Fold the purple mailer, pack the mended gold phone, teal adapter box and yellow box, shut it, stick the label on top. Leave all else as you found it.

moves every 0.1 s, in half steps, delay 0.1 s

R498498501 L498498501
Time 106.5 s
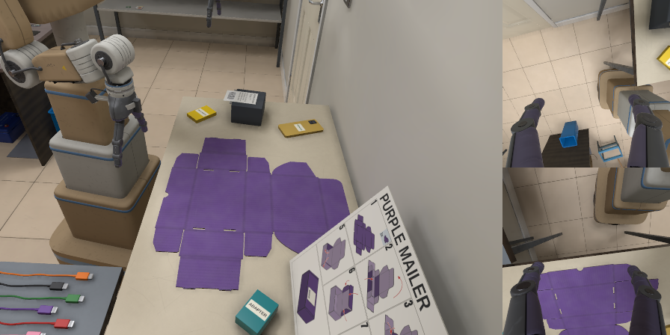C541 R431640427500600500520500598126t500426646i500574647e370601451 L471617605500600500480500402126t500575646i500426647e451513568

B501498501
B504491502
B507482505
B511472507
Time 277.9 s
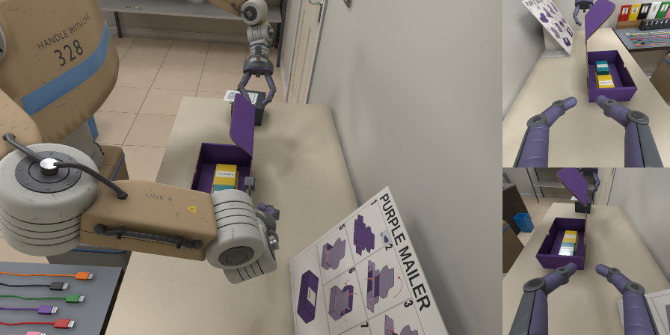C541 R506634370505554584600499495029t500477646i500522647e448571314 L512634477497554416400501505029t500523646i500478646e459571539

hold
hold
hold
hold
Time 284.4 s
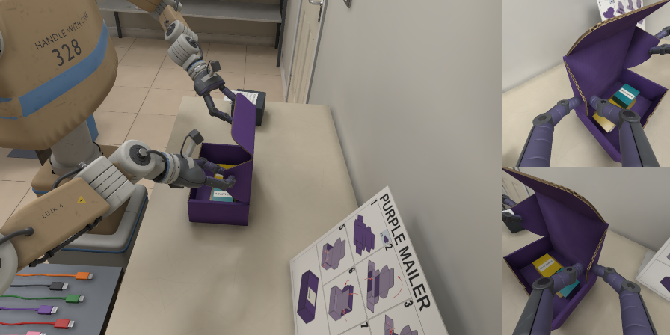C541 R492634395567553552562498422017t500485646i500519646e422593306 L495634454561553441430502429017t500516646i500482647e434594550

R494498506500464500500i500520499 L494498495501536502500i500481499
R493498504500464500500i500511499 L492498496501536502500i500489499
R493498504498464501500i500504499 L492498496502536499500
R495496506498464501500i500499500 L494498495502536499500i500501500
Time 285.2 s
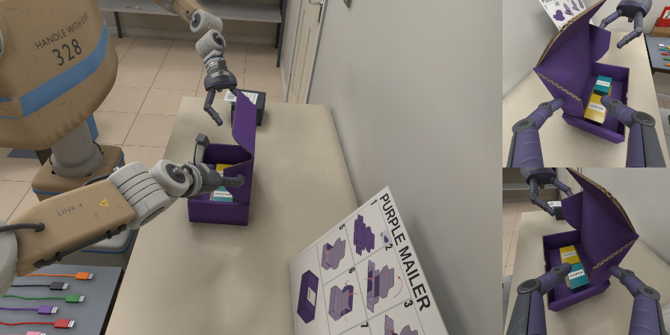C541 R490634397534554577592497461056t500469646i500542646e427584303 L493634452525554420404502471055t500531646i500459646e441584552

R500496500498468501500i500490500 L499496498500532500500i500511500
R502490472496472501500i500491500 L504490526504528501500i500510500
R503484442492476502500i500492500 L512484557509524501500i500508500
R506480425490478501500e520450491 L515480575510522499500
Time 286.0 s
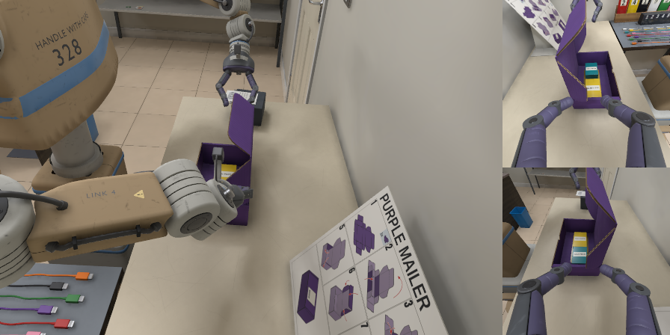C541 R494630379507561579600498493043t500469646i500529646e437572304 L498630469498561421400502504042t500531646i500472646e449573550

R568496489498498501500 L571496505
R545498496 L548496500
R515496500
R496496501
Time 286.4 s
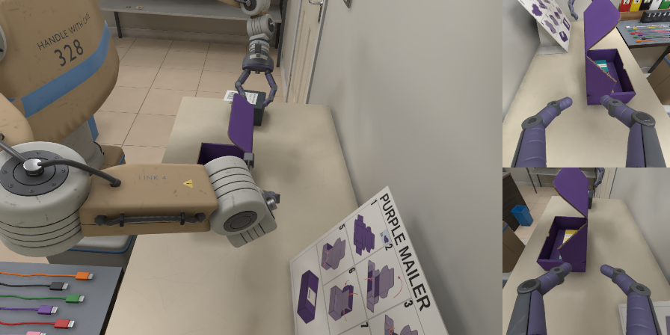C541 R506630377505561579600499495044t500469646i500530646e447569313 L511630470496561421400501506043t500531646i500471646e460569539

hold
hold
hold
R500498500
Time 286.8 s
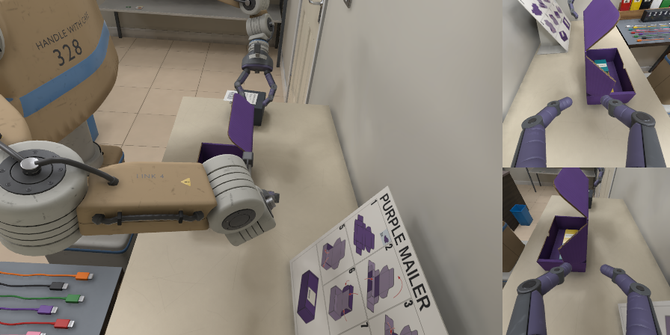C541 R505630377505561579600498495044t500469646i500530646e447569313 L510630470497562421400501506043t500531646i500471646e460569539

R498498501 L498498501
hold
R496498501
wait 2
R498496513499500484500 L494496487499500484500
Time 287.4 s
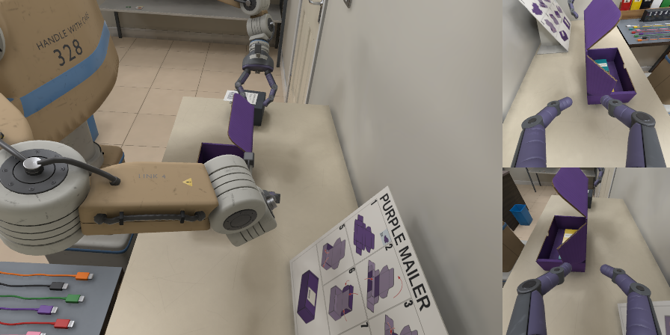C541 R506630377505561579600498495044t500469646i500530646e448569313 L511630471497562421400501505043t500531646i500471646e460569539

R497492524498500467500 L492492475498500467500e470514537
R494488529498500461500 L489488472496500459500
R495488531498500461500 L489488472496500459500
R497490530499498463500 L494490473496500461500
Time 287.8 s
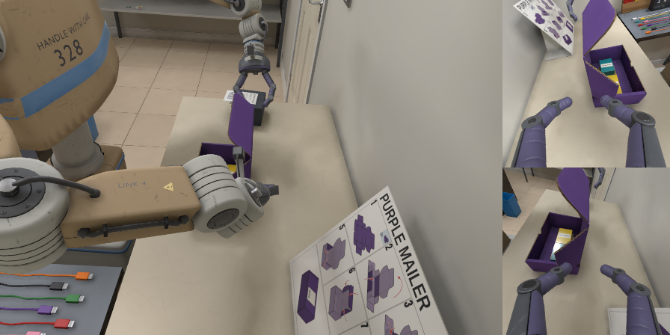C541 R506629381516561578598480495044t500469646i500530646e442572308 L510629467507561421402519506043t500531646i500471646e454571545

R498490532499496465500 L495492470497502465500
R494492535497490476500 L491494465501510477500
R489496539494480489500 L485494461505520488500
R486496542492472494500 L483496459508528493500
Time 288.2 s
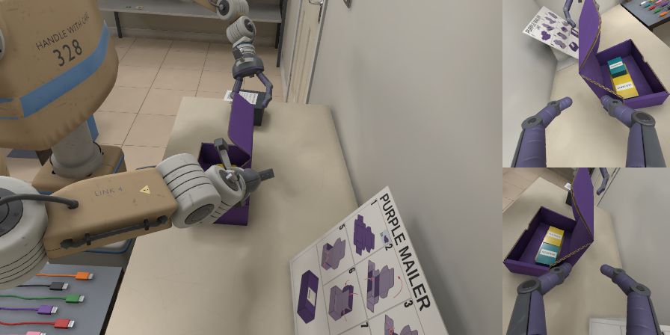C541 R506628388527557578591458499044t500469646i500530646e438575306 L509628460519557420410542509043t500530646i500471646e451574548

R484498543487466493500 L479496460510532493500
R482498541484466490500e546470538 L475498462513534489500
R478498538485468486500e536476533 L474498464514532483500
R469504527490478476500e504500505 L466504477507522475500
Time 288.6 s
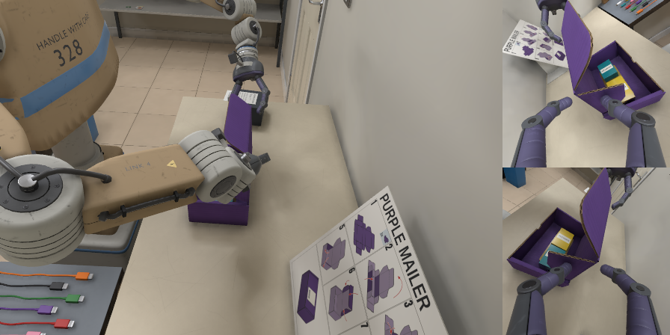C541 R503628396513562577586454523044t500470646i500530646e446571313 L505628452505562422416546531043t500530646i500471646e458572541

R458510513498488467500e471518475 L458510492498512467500
R452516507503494461500 L452516500494506462500
R455518504504496461500 L454518502492504461500
R459524502504496461500 L458524501492504461500
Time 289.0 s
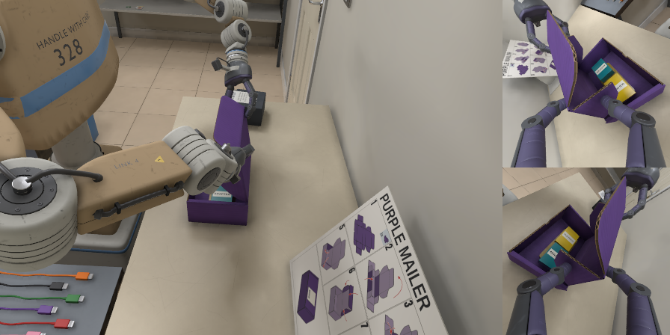C541 R496630399518562576571438534044t500469646i500530646e442573309 L498630449510562422432562540044t500531646i500470646e454573544

R463526501504494461500 L463528501492506463500i500500501
R465530501504494461500 L465530503492506463500
R465532501504492461500 L465532503492508461500
R468534499503492461500t500501500i500498500 L467534502492508461500i500502500
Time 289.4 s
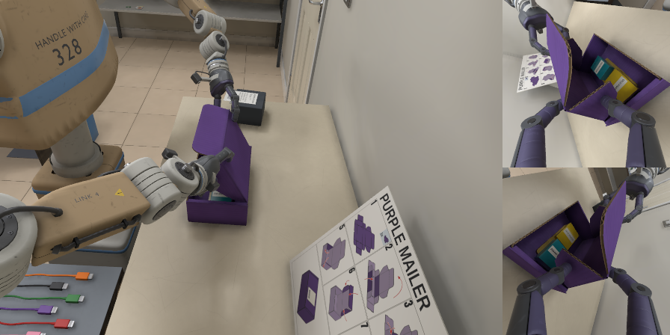C541 R488636400531553579550420535045t500469646i500531646e432580304 L491636450523553418454580539046t500531646i500468647e444580551

R472532498501492464500t500503500i500496500 L471534503495508464500i500503500
R484510482502496479500t500506499i500491499 L483520507497504478500
R491486465503502495500i500491498 L497506511498500494500i500503499
R491470463505508515500t500506499i500491498 L506502511497498503500i500504499
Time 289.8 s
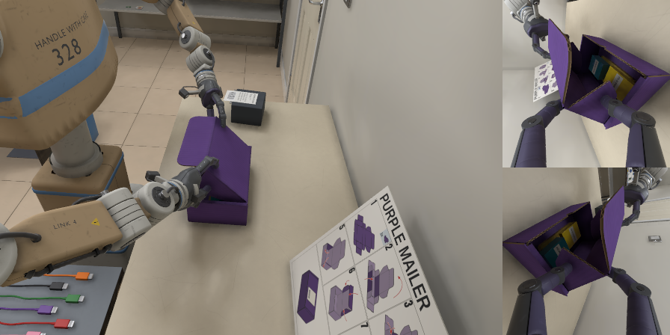C541 R483641398538545581529411536042t500471646i500530647e425585302 L486641450530544415476589538046t500531646i500468647e438586553

R483466474506516532500i500495499 L509506508497496505500
R481464485508524546500t500494501i500507502 L512508505495494506500i500504499
R476462491509528554500t500493501i500508502e499464484 L513510502495494506500
R474462491509530556500 L513512502495494506500e510506491
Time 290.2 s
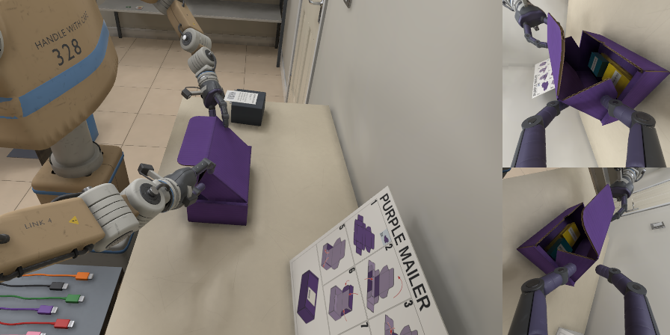C541 R481635393537549579549417528032t500475645i500523646e421579297 L488643452531543415472589536045t500531646i500469647e437586553

R474464491509530556500 L515512500495494506500
R475464493510528553500 L515512500495494506500
R477466499510526551500 L513510500495494504500
R481472519507522544500 L511508501495494504500t500500501
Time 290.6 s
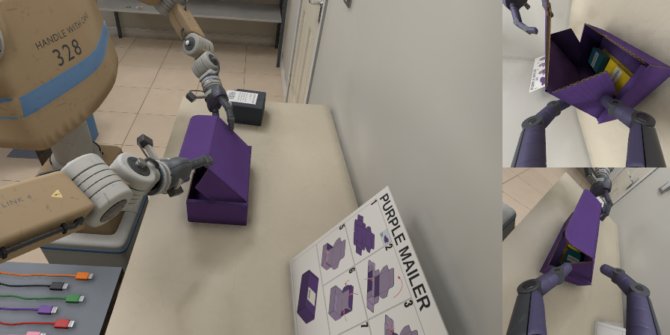C541 R476628391533558575581442509043t500470646i500530647e421572295 L491646452532542415467589531044t500531646i500470646e438588551

R489480543504518534500 L506506500497496503500
R497488576502510520500 L504502501
R504496599502504508500
R506500611e587530575
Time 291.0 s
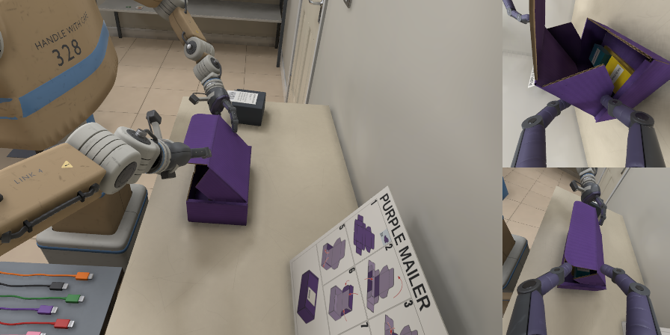C541 R473624399527562573593464496043t500470646i500530647e429573299 L493647453534541415464589528044t500531647i500470646e439589550

R506500613500500500500 Lt500499499
R506500613t500502500 L496500499
R506500605
R503500564
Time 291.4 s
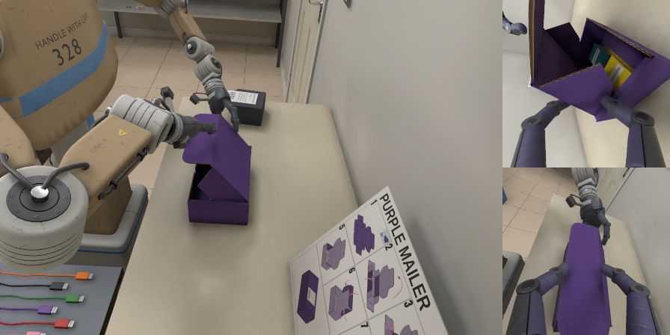C541 R475625422527562574594465496046t500467646i500530647e446579316 L494647453534541415464589528045t500530646i500469647e439589550

R501498523t500504500 Li500505499
Rt500504499 Lt500501500i500506499
Rt500505499 Li500507499
hold
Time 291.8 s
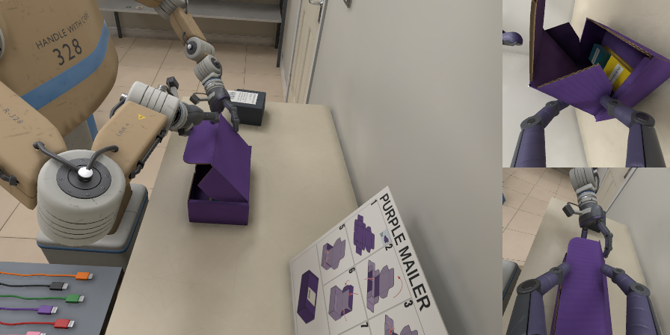C541 R476625431527562573594465496045t500468647i500530647e451581324 L494647453534541415464589528045t500530646i500468647e439589550

Li500508499
R496496495t500505499 L491504497500498500500i500505499
R495496491501498497500 L488510495500496500500t500496499i500508498
L488516495t500492498i500513497
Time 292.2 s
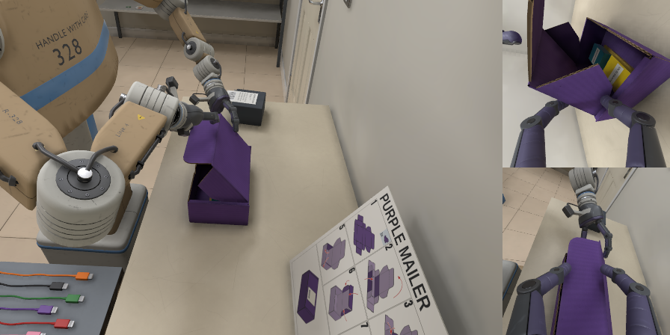C541 R475625431527562574594465496044t500469646i500530647e451581324 L493648453535540415464589528047t500530646i500466647e438589550

L491518497t500489498i500520496
Rt500505499 L493514498t500488497i500527493
hold
Lt500498499i500522495
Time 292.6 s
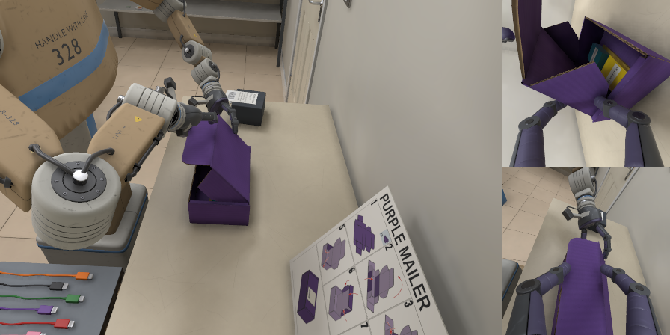C541 R474625430526562574593464497045t500468646i500530647e450581323 L493649452536539415464590527037t500519643i500465646e438591550

Rt500507499 Lt500504501i500516497
Lt500508503i500511499
R501492497t500508499 Lt500508502i500509499
R499486496 Lt500506501i500509499
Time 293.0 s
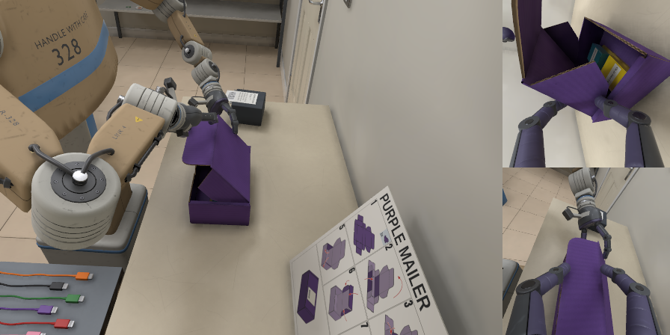C541 R474625430526562574593465497046t500467646i500530647e450581323 L493649452536540416464589527042t500523644i500464647e438591549

R497482497t500508499 Lt500502500i500513498
R495484497 Lt500496499i500519497
R497488497 Lt500490497i500529493
Lt500485496i500536490
